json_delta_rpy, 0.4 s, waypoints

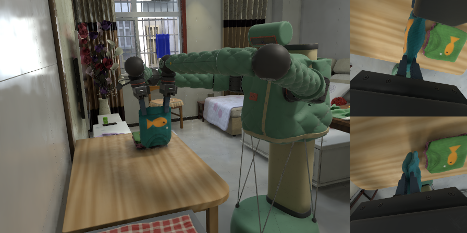R 789 -117 221, -11 5 -99, -26 -97 -2, 8. L 688 -90 221, 13 -2 -99, -25 -97 -2, 10. Camera 1296 999 493, -50 -83 -24, -85 53 -5

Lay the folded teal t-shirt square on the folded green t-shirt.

{"right": {"position": {"x": -34.3, "y": -138.9, "z": -58.0}, "rotation": {"roll": 14.7, "pitch": -3.5, "yaw": -1.5}, "grip": 0.04}, "left": {"position": {"x": -34.4, "y": -139.2, "z": -57.3}, "rotation": {"roll": 14.4, "pitch": -3.8, "yaw": 0.2}, "grip": 0.05}}
